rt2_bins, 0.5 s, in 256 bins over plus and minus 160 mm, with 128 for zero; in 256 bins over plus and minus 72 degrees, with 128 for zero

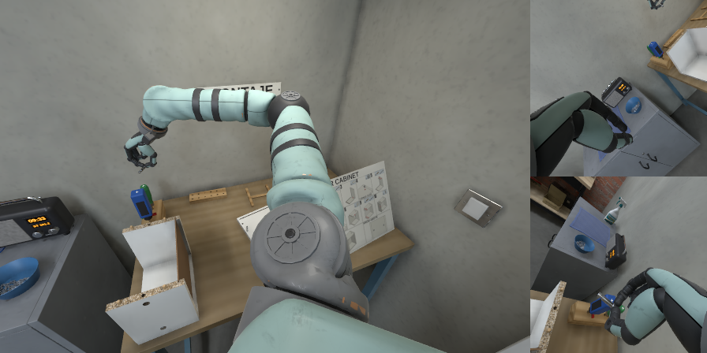R 503 -426 381, 0 0 -100, 98 17 0, 0, tips 15 30 90, 16 44 91, 5 37 54. L 544 165 462, 6 -3 -100, -64 76 -7, 0, tips 12 -31 105, 14 -48 105, 6 -37 62. Base. Head -70 35. Camera 26 -84 693, 28 -77 -57, -94 -34 1

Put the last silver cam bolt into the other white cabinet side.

0 128 128 128 128 128 128 255 128 128 128 128 128 128 128 128 128 128 128 128 128 128 128 255 128 128 128 128 128 128 128 128 128 140 119 100 128 128
